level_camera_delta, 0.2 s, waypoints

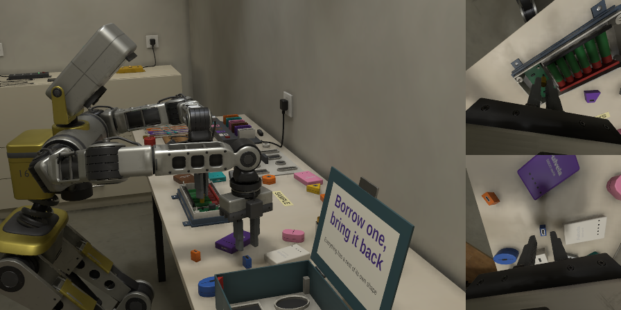R 17 570 1135, 0 100 0, 86 0 50, 28. L -99 562 1427, 0 100 0, 51 0 86, 11. Base. Camera 1430, -1 30 95, 100 3 0

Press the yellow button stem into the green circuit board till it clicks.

R500500500 L502504500500500500489
